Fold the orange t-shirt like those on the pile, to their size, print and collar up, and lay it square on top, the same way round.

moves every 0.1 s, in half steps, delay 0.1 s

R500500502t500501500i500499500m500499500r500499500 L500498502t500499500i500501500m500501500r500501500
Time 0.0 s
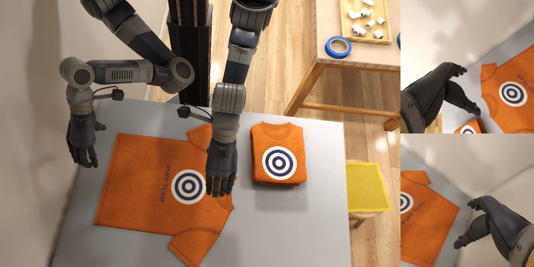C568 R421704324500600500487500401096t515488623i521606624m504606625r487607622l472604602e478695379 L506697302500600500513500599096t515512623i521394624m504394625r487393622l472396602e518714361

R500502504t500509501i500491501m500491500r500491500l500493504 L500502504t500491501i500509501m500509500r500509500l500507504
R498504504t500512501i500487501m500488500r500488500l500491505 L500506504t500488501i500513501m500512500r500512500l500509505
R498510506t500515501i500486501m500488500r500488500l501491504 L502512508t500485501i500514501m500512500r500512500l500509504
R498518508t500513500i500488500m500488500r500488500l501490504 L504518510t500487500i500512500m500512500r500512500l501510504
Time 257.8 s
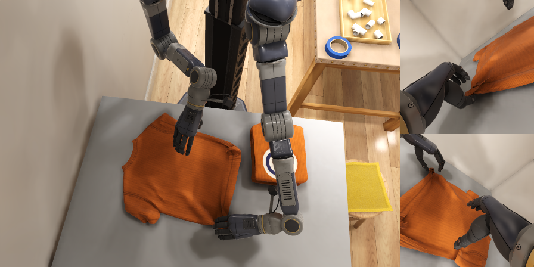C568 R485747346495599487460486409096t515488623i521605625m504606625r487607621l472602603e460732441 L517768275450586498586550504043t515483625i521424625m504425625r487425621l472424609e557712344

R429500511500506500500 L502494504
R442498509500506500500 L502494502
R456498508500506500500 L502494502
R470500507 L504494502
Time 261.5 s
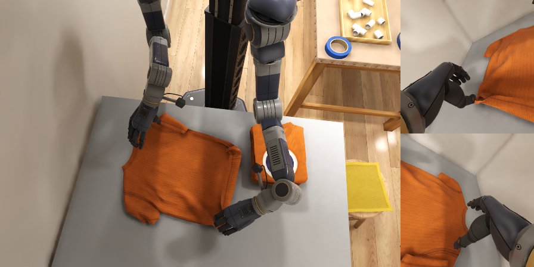C568 R447748352495600492445491417096t515488623i521604625m504606625r487607622l473602604e455733449 L515751280473596492586528543042t515481624i521425626m504424625r487425622l472423609e552727367

R462500508502506498500 L451486524507478486500
R462500506502506498500 L445486526505478488500
R464500506502506500500 L441488527505478488500
R464500508500506500500 L437490529504480490500
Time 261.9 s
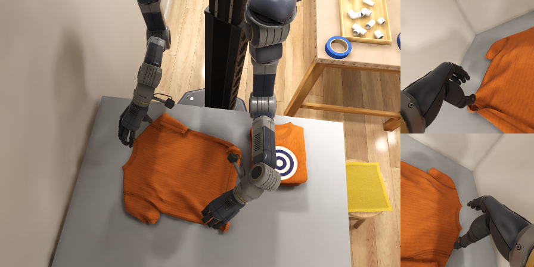C568 R439748353496600494441493419096t515488623i521604625m504606625r487607622l473602604e455733448 L504749285484598492579517558042t515481624i521425626m504424625r487425622l472423609e549730372

R466500508500506498500 L435492529504482490500
R470500507502504498500 L439494525504484490500
R476500505502504500500 L445496522504486492500
R482500505 L455498518504488494500
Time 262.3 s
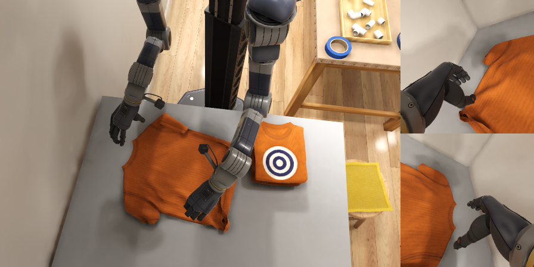C568 R432748354497600495438494422096t515488623i521604625m504606625r487607622l473602604e456733448 L491747290493600494572509569042t515481624i521425626m504424625r487425622l472423609e546730372

R486498505500502500500 L465498516502490496500
R490498504500502500500 L475498513500492496500
R494500502 L486498509
R498500502 L494498504500498500500
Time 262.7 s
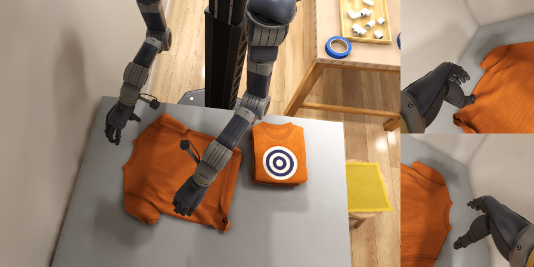C568 R429748355497600496437494423096t515488623i521604625m504606625r487607622l473602604e456733447 L484747293497600495567506574042t515481624i521425626m504424625r487425622l472423609e544730372

hold
hold
hold
hold
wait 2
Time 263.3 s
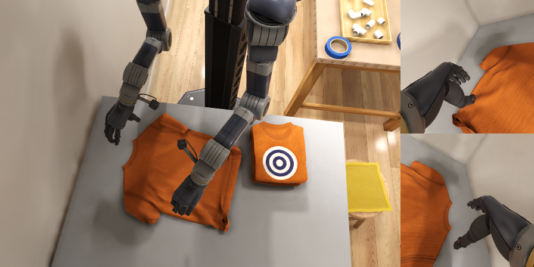C568 R429749355496600496437494423096t515488623i521604625m504606625r487607622l473602604e456733448 L483747293497600495566506575042t515481624i521425626m504424625r487425622l472423609e544730371

B500500504
B501501515
B503501530
B504502544
B505503556
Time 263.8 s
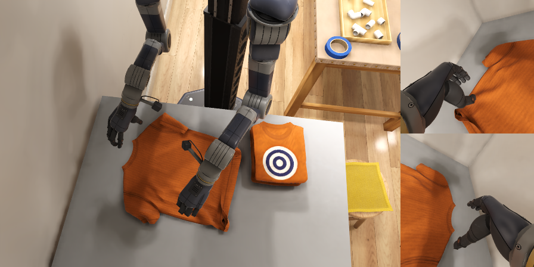C568 R434748349497600495442494419096t515488623i521604625m504606625r487607622l473602604e455733442 L493747291497600495561506579042t515481624i521425626m504424625r487425622l472423609e549730373

B506503564
R502498502 B506503567
B506503567
B505503563
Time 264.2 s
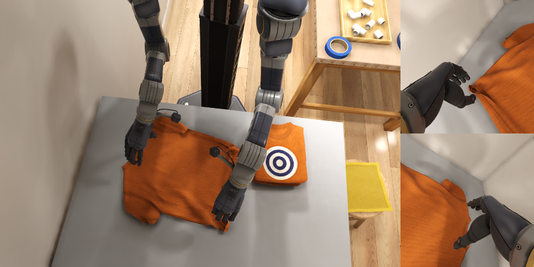C568 R453749333498600495459494409096t515488623i521604625m504606625r487607622l473602604e456733428 L522747288498600495545506589042t515481624i521425626m504424625r487425622l472423609e562730380

B504502555
B504502543
B503501530
B501500514
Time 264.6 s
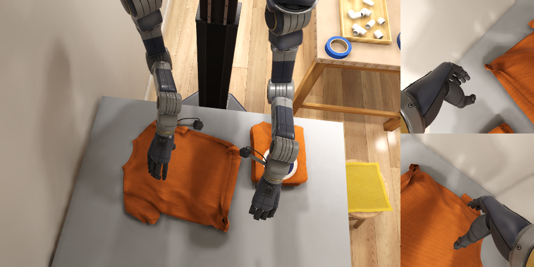C568 R471748323498600495474494404096t515488623i521604625m504606625r487607622l473602604e457733419 L546747290499600494530506595042t515481624i521425626m504424625r487425622l472423609e569730386

hold
hold
hold
hold
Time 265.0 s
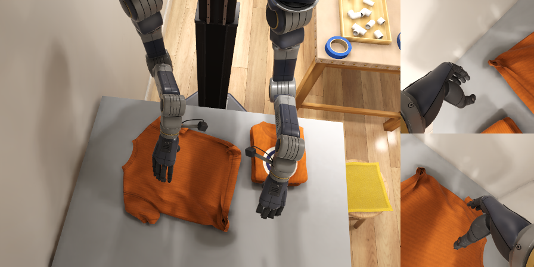C568 R472748323499600494475494403096t515488623i521604625m504606625r487607622l473602604e457733419 L547747290499600494529506596042t515481624i521425626m504424625r487425622l472423609e569730387

hold
hold
hold
hold
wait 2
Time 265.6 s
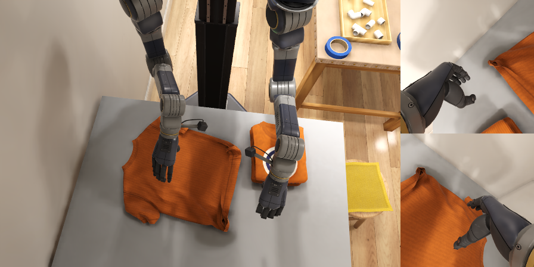C568 R472748323499600494475494403096t515488623i521604625m504606625r487607622l473602604e457733419 L547747290499600495529506596042t515481624i521425626m504424625r487425622l472423609e569730387

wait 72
Lt500502500i500498500m500502500
Lt500509501i499490501m500512494r500506498l501502500
Lt500519502i497479501m501528476r501523485l503517496
Lt500526499i495475498m501529463r502533465l506536479
Lt500522497i496481496m503517460r503527453l506534461
Lm502503476r501511462l502518458
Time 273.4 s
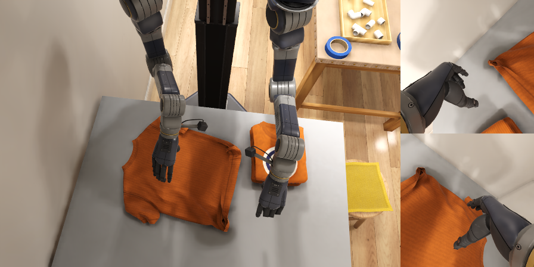C568 R472748323499600494475494403096t515488623i521604625m504606625r487607622l473602604e457733418 L547747290499600495529506596061t515504625i517401626m506455594r489455596l478451596e569730387

Lm500500488r501501481l500503474
Lm500500496l500499489
Lr500500498l501500496
Ll501500498
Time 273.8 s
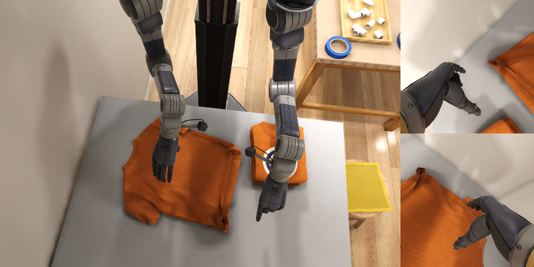C568 R472748323499600494475494403096t515488623i521604625m504606625r487607622l473602604e457733418 L547747290499600495529506596072t515512623i516394623m506456575r490460568l478461561e569730387

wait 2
R498498504 L498498504
R494498506 L494498506
R486500507 L488498509
R479500511 L481500513500498500500
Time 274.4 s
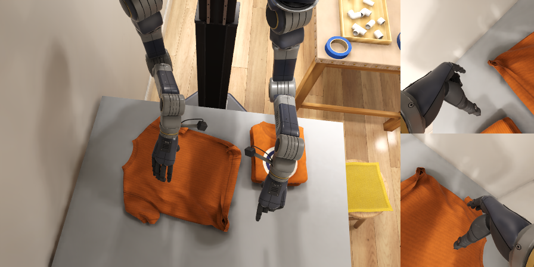C568 R471748323499600494475494403096t515488623i521604625m504606625r487607622l473602604e457733419 L547747291499600494529506596073t515513623i516394623m506456575r490460567l479461560e569730387

R471500517 L475502519
R465500518 L469502523502498500500
R457504520502500500500 L465502524
R453506524 L461506528502498500500
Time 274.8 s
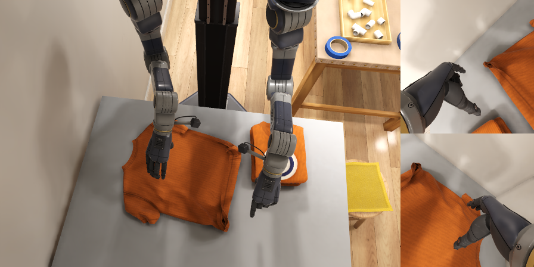C568 R464749327499600495475494403096t515488623i521604625m504606625r487607622l473602604e454733424 L541748295499600495527505596073t515513623i516394623m506456575r490460567l479461560e567731390

R451508526502502498500 L461508530
R449510526 L461510530500498498500
R451512524 L461512528500496498500
R453514524502500500500 L463516528502496500500
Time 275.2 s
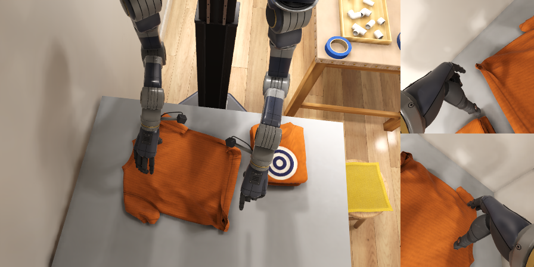C568 R453751332499600496474496403096t515488623i521604625m504606625r487607622l473602604e450732431 L532750301500600496526504597073t515513623i516394623m506456575r490460567l479461560e565732395

R457516522 L467516527
R459518520 L469518525502498500500
R463520518502502500500 L473520525502496500500
R463522518 L475522523502496500500
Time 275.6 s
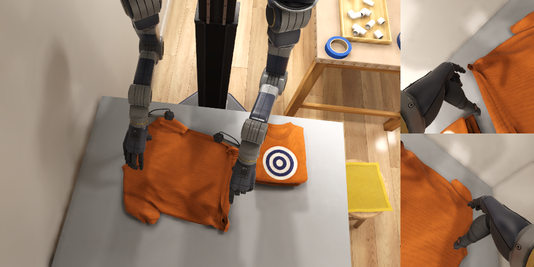C568 R443755336500600497474497403096t515488623i521604625m504606625r487607622l473602604e449731437 L524754307500600497523503597073t515513623i516394623m506456575r490460567l479461560e563733399

R467522517 L479522521
R469522515502500500500 L481526521502498500500
R473526513 L485530519502496500500
R477534511 L487536517
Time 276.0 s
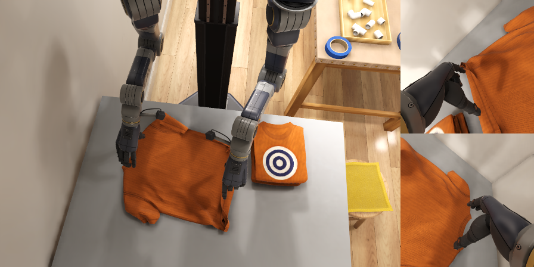C568 R436760340500600499474499403096t515488623i521604625m504606625r487607622l473602604e449730441 L520760311500600499521501598073t515513623i516394623m506456575r490460567l479461560e562733403

R482534509 L489536514500498500500
R486534507 L491532512
R490528506500502500500 L496528510500498500500
R492524504502502500500 L498522508
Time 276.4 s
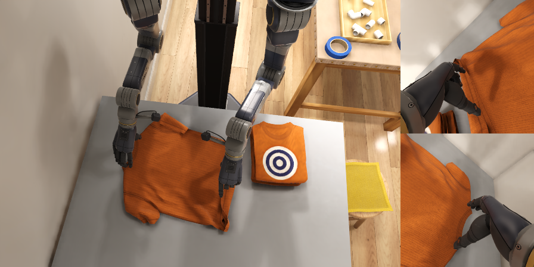C568 R432768341500600499474499404096t515488623i521604625m504606625r487607622l473602604e448729444 L517767314500600499519501598073t515513623i516394623m506456575r490460567l479461560e562733406

R496516504 L500516506
R498508502 L500508502
L500504502502498500500
R500502502
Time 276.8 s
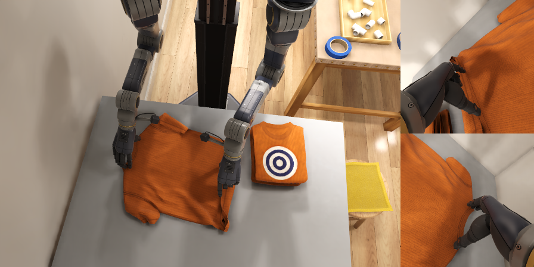C568 R431771342500600500473500404096t515488623i521604625m504606625r487607622l473602604e448729444 L517771315500600500518500598073t515513623i516394623m506456575r490460567l479461560e561733407

R500500502 L500498502500500500500
hold
hold
L502500500
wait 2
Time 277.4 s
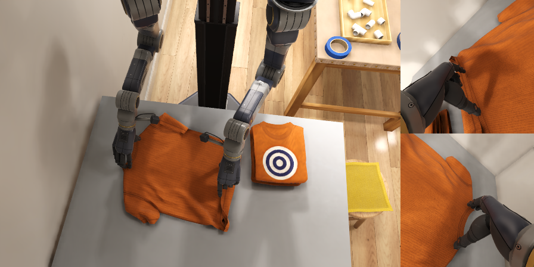C568 R431772342500600500473500404096t515488623i521604625m504606625r487607622l473602604e448729444 L517771314500600500518500598073t515513623i516394623m506456575r490460567l479461560e562733407

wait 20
L502502502
L504506502
L504506502498500500500
L504504502
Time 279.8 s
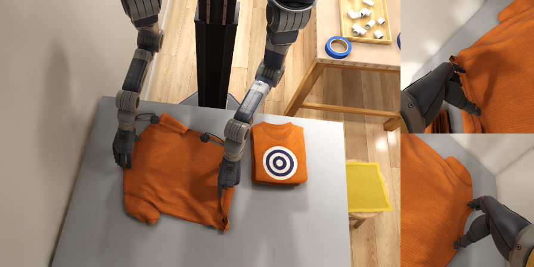C568 R431772342500600500473500404096t515488623i521604625m504606625r487607622l473602604e448729444 L518772315500600500518500598073t515513623i516394623m506456575r490460567l479461560e561733408

L504504502498500500500
hold
L502500500
hold
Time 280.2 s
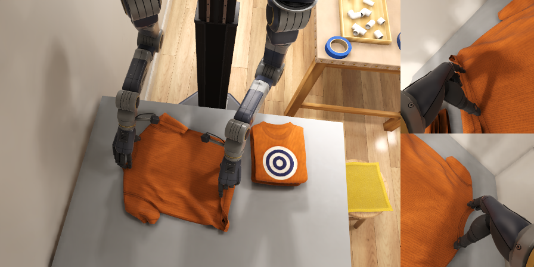C568 R431772342500600500473500404096t515488623i521604625m504606625r487607622l473602604e448729444 L518773314500600499518501598073t515513623i516394623m506456575r490460567l479461560e561733408

L502500502
hold
L500500502
L500502500
hold
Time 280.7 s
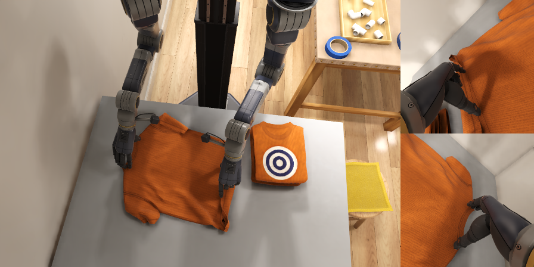C568 R431772342500600500473500404096t515488623i521604625m504606625r487607622l473602604e448729444 L518773315500600499518501598073t515513623i516394623m506456575r490460567l479461560e561733408

hold
L500500502
L500502502
hold
L502502502
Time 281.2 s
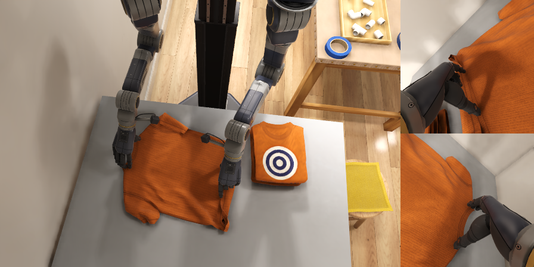C568 R431772342500600500473500404096t515488623i521604625m504606625r487607622l473602604e448729444 L518773314500600499518501598073t515513623i516394623m506456575r490460567l479461560e561733408

hold
hold
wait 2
R502500502 L500500502
R502506502498500500500
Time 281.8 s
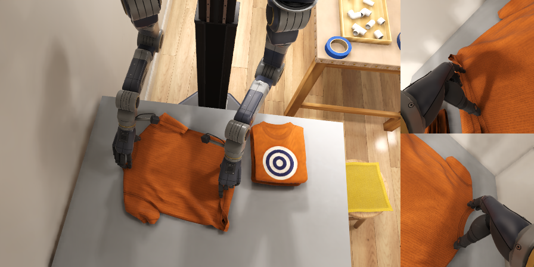C568 R431772342500600500473500404096t515488623i521604625m504606625r487607622l473602604e448729444 L518774314500600499518501598073t515513623i516394623m506456575r490460567l479461560e561733409

R502512502
R502514502496500500500 L502500502
R502514500
R502512502
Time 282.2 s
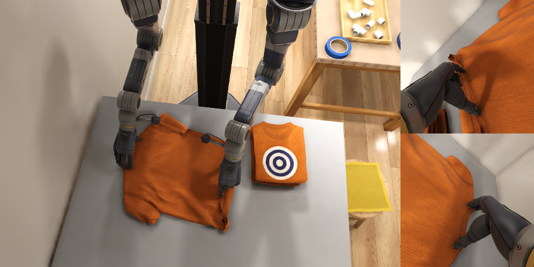C568 R431774342500600498473498404096t515487623i521604625m504606625r487607622l473602604e447728445 L518774315500600499518501598073t515513623i516394623m506456575r490460567l479461560e561733409

R500510502 Lt500499500
R500510502 L500502500
hold
Rt501502501
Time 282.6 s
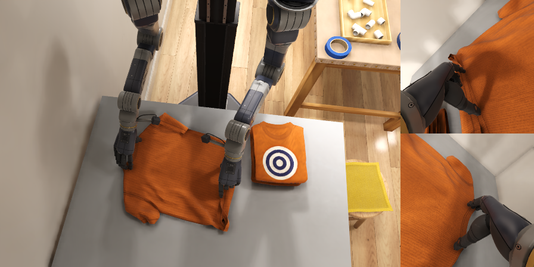C568 R431774341500600497473497404096t515486622i521604625m504606625r487607622l473602604e448728445 L518774315500600499518501598073t515512623i516394623m506456575r490460567l479461560e561733409

R500512504
Rt501503501 Li500501500
R500510504
Rt501503501 L500502500
R500510504500498500500
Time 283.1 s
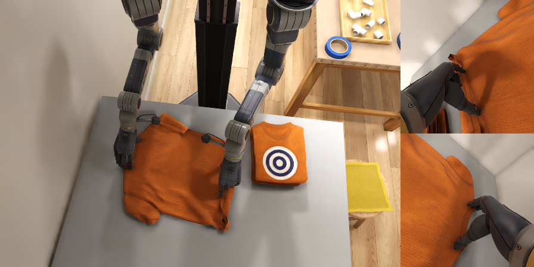C568 R431774341500600497473497404096t515487623i521604625m504606625r487607622l473602604e448729445 L518774315500600499518501598072t515512623i516394623m506456575r490460567l479461560e561733409

Li499501500
R498510504t501503501 Lt500498500i499503501
Lt500496500i499505501
R496510504 Lt500495501i500507502
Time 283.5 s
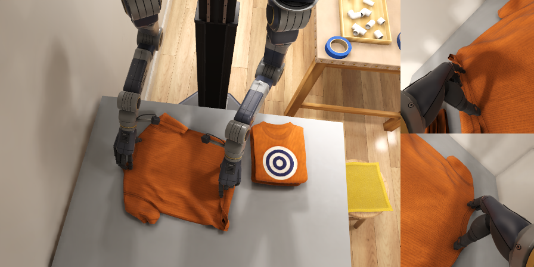C568 R431774341500600497474497404096t516487623i521604625m504606625r487607622l473602604e448729445 L518774314500600499518501598070t515511622i515396623m506456575r490460567l479461560e561733408

R492510506t500504501 Li500507502
R490510506 Li501507502
R488510507t498505502 Li501507502
R486510507 Li501506502
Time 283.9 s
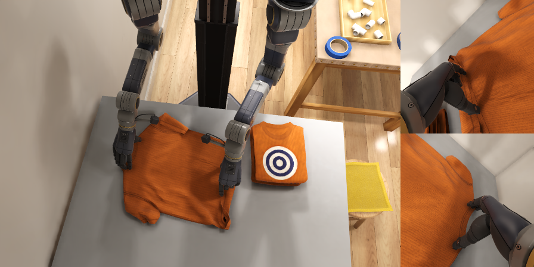C568 R430774342500600497474497403096t518487623i521604625m505607625r487607622l473602604e448728445 L518774314500600499518501598065t515509623i515402625m506456575r490460567l479461560e561733409

R484510507 Lt500499500i501505502
R484512507t496505501 Li501505501
R482512507t495505501 Li500504501
R480512509 Li500503500
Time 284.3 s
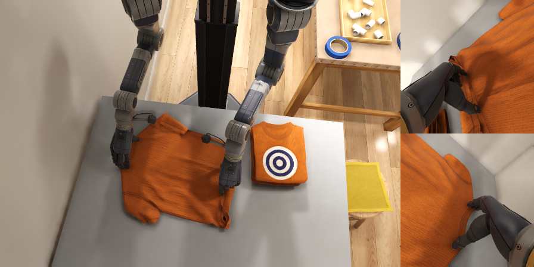C568 R428774342500600497474497404096t518487623i521604625m505607625r487607622l473602604e448729445 L518774314500600498518502598063t516508623i516405626m506456575r490460567l479461560e561733409

R480512509t494505501m499498501 Li500502500
R480512509m498498501 Li500501500
R480512509t494505501 L500502502
R479512511 Li499500500
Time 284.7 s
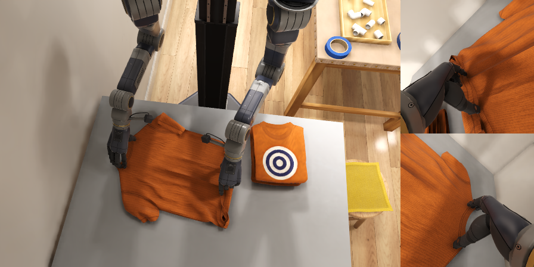C568 R425774343500600497474497404096t517488623i521604625m505607625r487607622l472602603e448729445 L518774314500600498518502598063t516508623i516404626m506456575r490460567l479461560e561733409

R479512511t494505500
R479512511
R480512509t494504500m498497500 L500502502t499500500
R480512509 Li500499500
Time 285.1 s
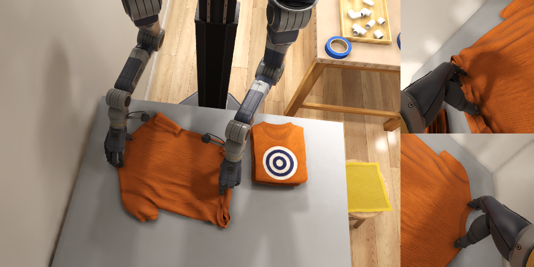C568 R422774344500600497474497403096t515491623i521604625m505607625r487607622l472602603e448729445 L518774314500600498518502598063t516508623i515404626m506456575r490460567l479461560e561733409

R482512509t495502500
R482512509
R484512509
R484510509m498499501 Li500499500
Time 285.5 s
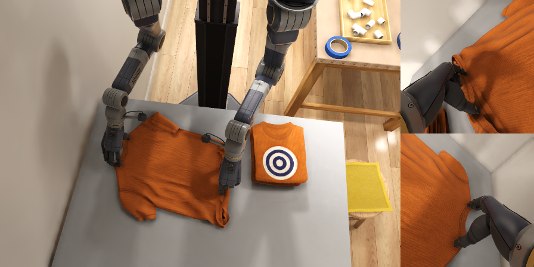C568 R419774345500600497474497404096t516491623i521604625m504606625r487607622l472603603e449729445 L518774315500600499518502598064t516508623i516403626m506456575r490460567l479461560e561733409

R486510507
R488512507 Li499499499
R490512508 Lt499499500i499499499
R490510506 Li499498499
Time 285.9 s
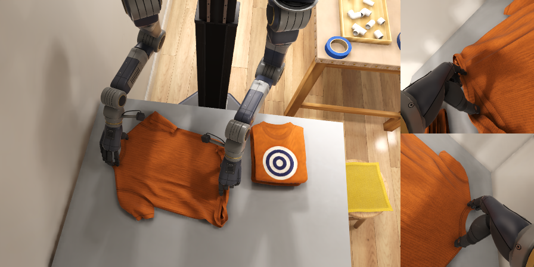C568 R418774345500600497474497404096t515492623i521604625m504606626r487607622l472603603e449729445 L518774315500600499518501598065t516508623i516401625m506456575r490460567l479461560e561733409

R492510506
Rm498499500 Li499500500
Rt496501499 Lt498500500i499501500
hold
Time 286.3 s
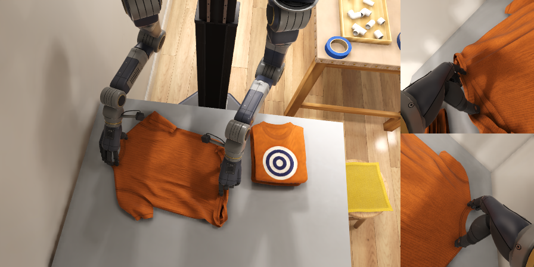C568 R418774345500600497474497404096t515492623i521604625m504606625r487607622l472603603e449729445 L518774315500600499518501598065t516508623i515400625m506456575r490460567l479461560e561733409

Rt497501500 Li500502501
Rt495501500 Li500502501
R496512506 Li500503501
Rt496502500 Lt500500499
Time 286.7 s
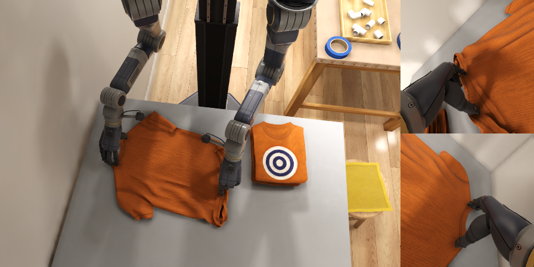C568 R418774345500600497474497404096t514491623i521604625m503606625r487607622l472603603e449729445 L518774314500600499518501598064t514508623i515401626m506456575r490460567l479461560e561733409

Rt498502500
Rm499499501 Lt501500500i500501500
Rt499501500 Lt501502501
Rm500499501 Lt500503501i499500499
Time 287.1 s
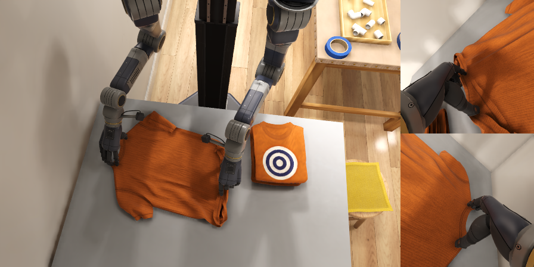C568 R417774345500600497474497403096t514491623i521604625m503607625r487607622l472603603e449729445 L518774315500600498518502598065t515509623i516402626m506456575r490460567l479461560e561733409

Rt499501500 Lt500503500i499500500
Lt500502500
Lt500502499i500501500
hold
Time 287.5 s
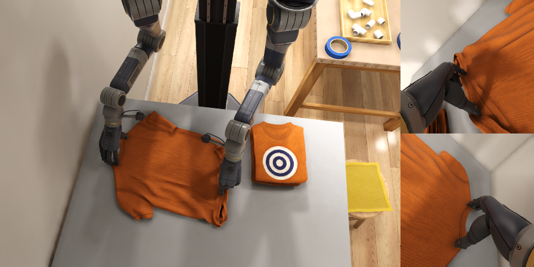C568 R417774345500600497474497403096t514491623i521604625m504606626r487607622l472603603e449729445 L518774315500600499518501598069t515512623i515402626m506456575r490460567l479461560e561733409

Rm499499500
hold
Lt500499501i500502501
hold
Rt499502500 L500502500i499503501
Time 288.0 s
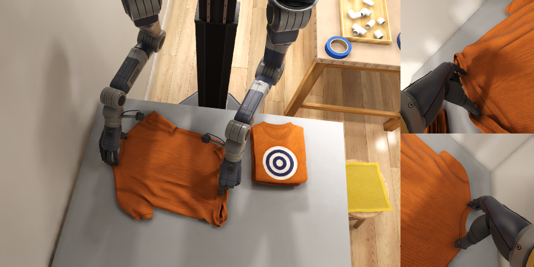C568 R417774345500600497474497403096t514491623i521604625m504606625r487607622l472603603e449729445 L518774315500600499518501598068t515512623i516402626m506456575r490460567l479461560e561733409

hold
hold
L500502502
Rt500502501
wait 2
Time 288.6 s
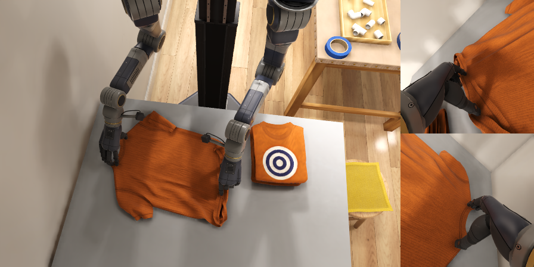C568 R417774345500600497474497403096t515491623i521604625m504606625r487607622l472603603e449729445 L518774315500600498518502598068t515512623i515403626m506456575r490460567l479461560e561733409

Li500501500
Rt500501500
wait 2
Rt500502500
hold
Rt500502501
Rm499498501 Lt499500500
Rt501502501
Li500502500
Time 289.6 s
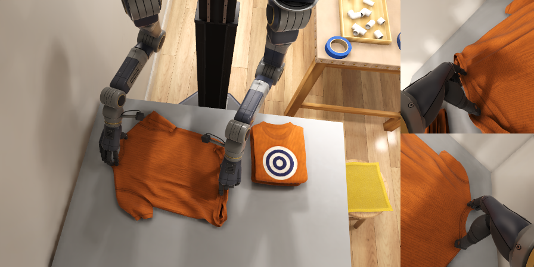C568 R417774345500600497474497403096t515491623i521604625m504606625r487607622l472603603e449729445 L518774315500600498518502598068t515512623i516402626m506456575r490460567l479461560e561733409

Rt501501500
Li500502501
Li500503501
Li499503501
Rm498499501
Lt500499500
Li499501500
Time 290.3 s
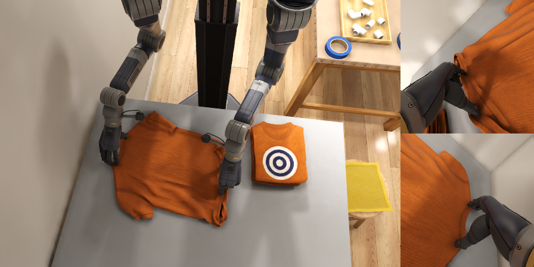C568 R417774345500600497474497403096t515491622i521604625m504606626r487607622l472603603e449729445 L518774315500600498518502598067t515512623i515404626m506456575r490460567l479461560e561733409

hold
Rt501501500 L500502500
Li500500499
Rm499498500
Li500499500
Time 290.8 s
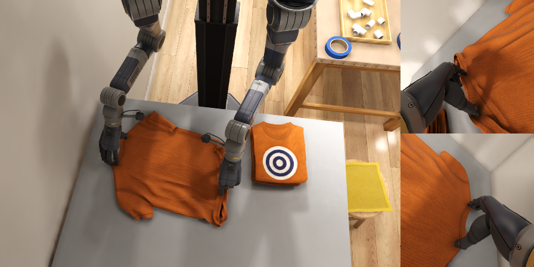C568 R417774345500600497474497403096t515491622i521604625m504607626r487607622l472603603e449729445 L518774315500600498518502598067t515512623i515403625m506456575r490460567l479461560e561733409

Lt501499500i500500501
Rt502501500 Li500502501
Lt501498500
Lt500499500i499501500
